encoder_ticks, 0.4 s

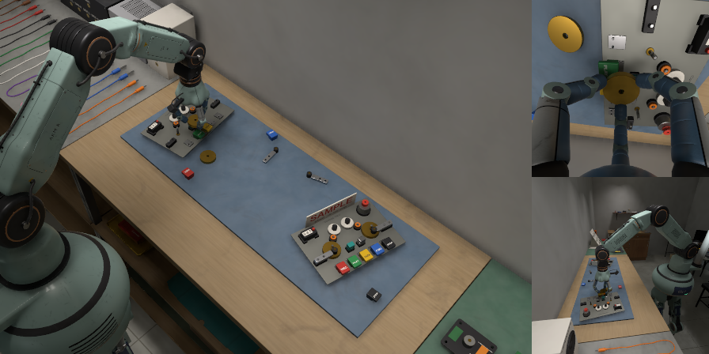R joints 79 49 79 7 50 -66, 102 -595 932, 0 -1 -100, 95 -30 1, 42, tips 0 -28 146, 26 15 146, -25 15 147. Torso joints 310. Base. Camera -849 116 2085, 43 -47 -77, -72 -70 2
2952,2602,2950,2124,2622,1294,42,0,-28,146,26,15,146,-25,15,147,310,0,0,2048

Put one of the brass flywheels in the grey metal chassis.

2901,2555,3055,2129,2561,1294,27,0,-14,141,10,5,140,-8,4,139,310,0,0,2048
